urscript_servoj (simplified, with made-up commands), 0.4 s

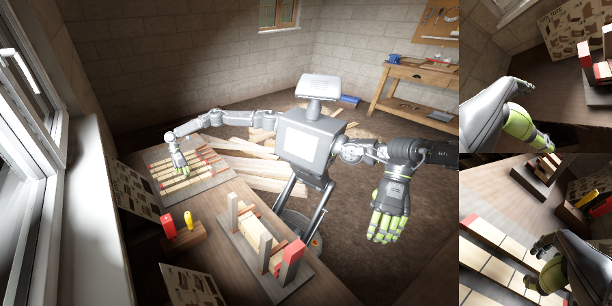R joints 85 66 -98 51 134 -81 -97, 474 -489 86, 0 -1 -100, 26 97 -1, 39, tips 15 20 124, 24 74 125, 6 73 125, -10 40 66, -22 39 59. L joints 8 110 23 117 96 -81 48, 388 388 358, -1 0 -100, -97 -26 1, 96, tips 15 12 123, 21 -106 124, 4 -106 125, -13 -107 122, -28 -104 102. Torso joints 410. Base. Camera 942 360 896, -57 -57 -59, -69 72 -3
right: servoj([1.4879, 1.1536, -1.7133, 0.8888, 2.3372, -1.4207, -1.6962])
right: rq_move(153)
right: set_thumb([0.015, 0.020, 0.124])
right: set_index([0.024, 0.074, 0.125])
right: set_middle([0.006, 0.073, 0.125])
right: set_ring([-0.010, 0.040, 0.066])
right: set_little([-0.022, 0.039, 0.059])
left: servoj([0.1367, 1.9223, 0.3965, 2.0460, 1.6673, -1.4189, 0.8335])
left: rq_move(0)
left: set_thumb([0.015, 0.012, 0.123])
left: set_index([0.021, -0.106, 0.124])
left: set_middle([0.004, -0.106, 0.125])
left: set_ring([-0.013, -0.107, 0.122])
left: set_little([-0.028, -0.104, 0.102])
set_torso([0.410])
set_base([0.000, 0.000, 0.0000])

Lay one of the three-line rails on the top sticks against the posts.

right: servoj([1.4877, 1.1544, -1.7132, 0.8878, 2.3377, -1.4210, -1.6971])
right: set_middle([0.006, 0.074, 0.125])
right: set_ring([-0.010, 0.040, 0.065])
right: set_little([-0.022, 0.040, 0.059])
left: servoj([0.1365, 1.9231, 0.3971, 2.0473, 1.6677, -1.4186, 0.8347])
set_base([-0.021, -0.079, 0.0001])
